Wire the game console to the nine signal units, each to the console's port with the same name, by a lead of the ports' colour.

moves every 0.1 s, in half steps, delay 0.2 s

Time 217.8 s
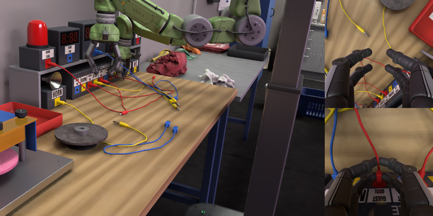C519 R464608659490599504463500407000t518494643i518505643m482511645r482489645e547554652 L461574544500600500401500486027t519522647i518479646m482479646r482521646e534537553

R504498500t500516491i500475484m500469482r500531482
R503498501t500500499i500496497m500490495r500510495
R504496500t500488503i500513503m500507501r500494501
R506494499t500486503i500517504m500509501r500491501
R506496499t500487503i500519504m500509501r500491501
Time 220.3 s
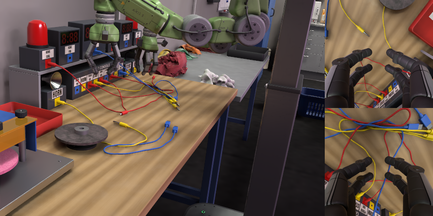C519 R496593631496600497564501423024t518480647i518520647m482520647r482480647e571555644 L461574544500600500401500486027t519522647i518479646m482479646r482521646e534537553

R561504443502426496500
R560508444502426496500
R559514442503426498500
R557520443503428498500
R555526444504428500500e531494498 Le500502500
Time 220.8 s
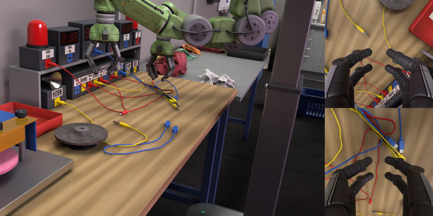C519 R514595613499600500599501490024t518480647i518520647m482520647r482480647e582554642 L461574544500600500401500486027t519522647i518479646m482479646r482521646e534537553

R551538449503438501500
R546546456500452500500
R530546473500472500500
R513536487
R505520497
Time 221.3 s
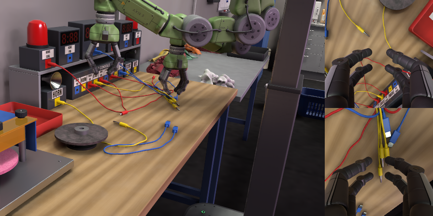C519 R524605602499600502594500533024t518480647i518520647m482520647r482480647e589556641 L461574544500600500401500486027t519522647i518479646m482479646r482521646e534537553

hold
hold
R503498501
R504498495
R510500473
R514504450499498498500
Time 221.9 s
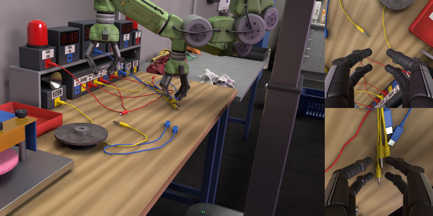C519 R525608601499600502594500533024t518480647i518520647m482520647r482480647e589557641 L461574544500600500401500486027t519522647i518479646m482479646r482521646e534537553

R514512445
R511524456
R509528476
R503526494
R489514497
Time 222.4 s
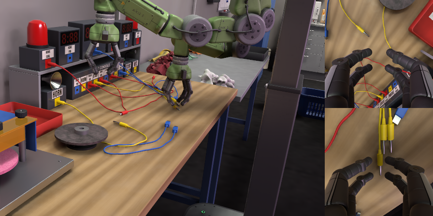C519 R527612590500600502594499534024t518480647i518520647m482520647r482480647e586559637 L461574544500600500401500486027t519522647i518479646m482479646r482521646e534537553

R475504494
R463500489
R460500491
R471498510
R485498534
